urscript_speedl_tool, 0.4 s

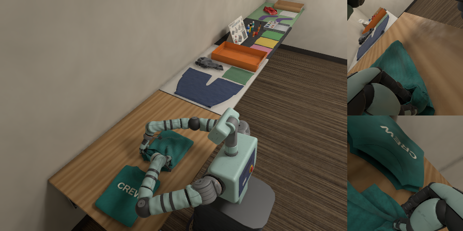R -202 1251 962, 0 100 0, -67 0 -75, 0, tips 13 32 105, 18 44 105, 5 45 105. L -38 1250 855, 0 100 0, -44 0 -90, 0, tips 12 -29 104, 18 -41 105, 3 -41 107. Base. Camera 1302, 0 68 73, 100 0 0

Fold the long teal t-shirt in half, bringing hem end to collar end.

speedl(in_tool([0.003, -0.004, 0.000, 0.00, 0.00, 0.00]), a=5) # right
rq_move(255) # right
set_thumb([0.000, 0.000, 0.000]) # right
set_index([0.000, 0.000, 0.000]) # right
set_middle([0.000, 0.000, 0.000]) # right
speedl(in_tool([0.001, -0.003, -0.001, 0.00, 0.00, 0.00]), a=5) # left
rq_move(255) # left
set_thumb([0.000, 0.000, 0.000]) # left
set_index([0.000, 0.000, 0.000]) # left
set_middle([0.000, 0.000, 0.000]) # left
set_base([0.000, 0.000, 0.000])
